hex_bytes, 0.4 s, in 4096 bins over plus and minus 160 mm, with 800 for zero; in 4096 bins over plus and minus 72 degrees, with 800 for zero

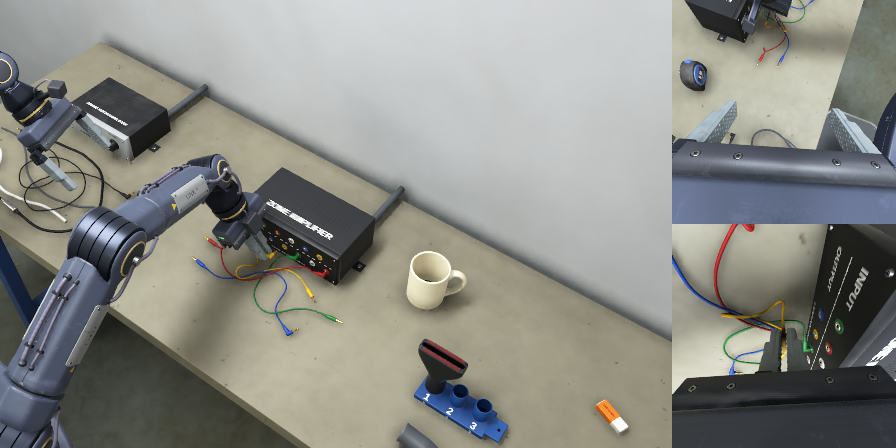R -109 1186 937, 43 90 -10, 51 -15 85, 6. L -439 996 992, 58 79 -20, -32 0 -95, 110. Camera 1233, 3 76 65, 100 -3 0

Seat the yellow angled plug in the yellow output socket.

83086B88E8048007F9FFF801800800800800800000
